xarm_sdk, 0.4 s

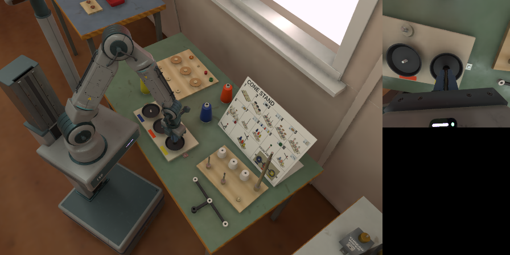R 319 279 69, 0 1 -100, 99 -13 0, 8. Base. Camera 787 -326 1236, -30 49 -82, 85 52 0
arm.set_servo_cartesian([319.2, 278.6, 69.1, -180.0, -0.3, 82.6])
arm.set_gripper_position(59)
base.move(0.0, 0.0, 0.0)

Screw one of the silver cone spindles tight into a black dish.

arm.set_servo_cartesian([316.8, 281.0, 67.1, -179.7, -0.6, 83.1])
arm.set_gripper_position(160)
base.move(-0.1, 0.0, 0.1)
